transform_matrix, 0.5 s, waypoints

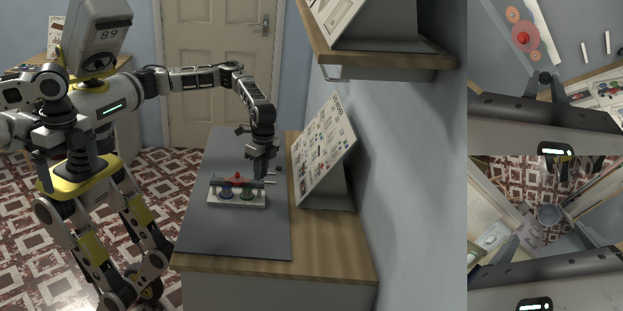R 278 -292 1080, 0 0 -100, 0 100 0, 110. L 504 213 875, 0 0 -100, 26 96 0, 24. Base. Camera 922 -746 1539, -41 76 -50, 87 49 2
right matrix: -1.000 0.002 0.000 0.278 0.002 1.000 0.000 -0.292 0.000 0.000 -1.000 1.080; gripper: 0.110
left matrix: -0.965 0.263 0.000 0.504 0.263 0.965 0.001 0.213 0.000 0.001 -1.000 0.875; gripper: 0.024
base: 0.000 0.000 0.000

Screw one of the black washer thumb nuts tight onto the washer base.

right matrix: -1.000 0.002 0.000 0.278 0.002 1.000 0.000 -0.293 0.000 0.000 -1.000 1.079
left matrix: -0.882 -0.472 -0.001 0.503 -0.472 0.882 0.001 0.213 0.000 0.001 -1.000 0.876; gripper: 0.039
